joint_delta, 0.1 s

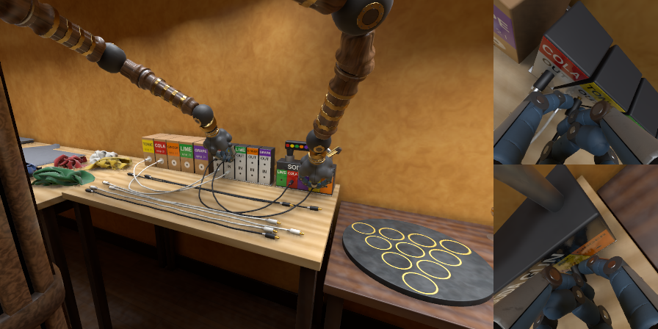R joints 54 83 -140 80 11 -13 -83, 790 -468 52, 62 9 -78, -77 -10 -63, 0, tips 0 21 147, 14 6 177, 0 -24 104, -15 4 179. L joints 13 75 -119 85 31 -60 -80, 787 -50 115, 62 -2 -78, 78 -3 62, 0, tips 0 -22 147, 14 -4 178, 0 25 103, -15 -5 179. Torso joints 525. Base. Camera -224 -607 429, 87 39 -29, 41 -91 1

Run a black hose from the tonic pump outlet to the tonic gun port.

R503495504499495498499500t500506493i483494490m500499509r520497489 L500497499500493497504500t500495493i483504490m500501509r518505490
